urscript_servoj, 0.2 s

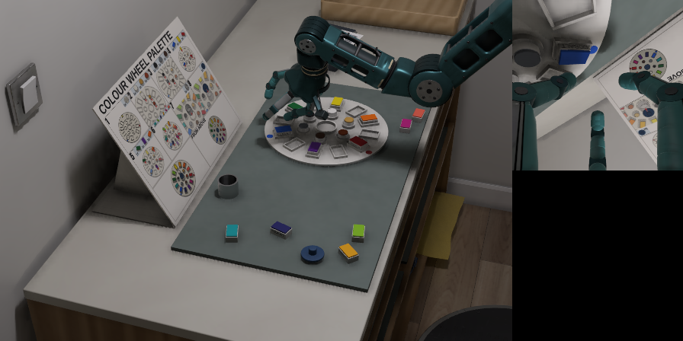R joints -3 32 82 -17 -112 -17, 640 -12 85, 65 -6 -76, 73 34 59, 58, tips 0 -37 153, 32 19 152, -32 19 152. Torso joints 715. Base. Camera 104 1583 1121, 28 -76 -58, -94 -33 -3
servoj([-0.0548, 0.5567, 1.4306, -0.2914, -1.9600, -0.2930])
rq_move(155)
set_thumb([0.000, -0.037, 0.153])
set_index([0.032, 0.019, 0.152])
set_middle([-0.032, 0.019, 0.152])
set_torso([0.715])
set_base([0.000, 0.000, 0.0000])

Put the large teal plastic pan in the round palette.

servoj([-0.1242, 0.5231, 1.4988, -0.1834, -1.9553, -0.1296])
rq_move(156)
set_index([0.033, 0.019, 0.153])
set_middle([-0.032, 0.018, 0.152])
set_base([0.000, 0.000, 0.0001])
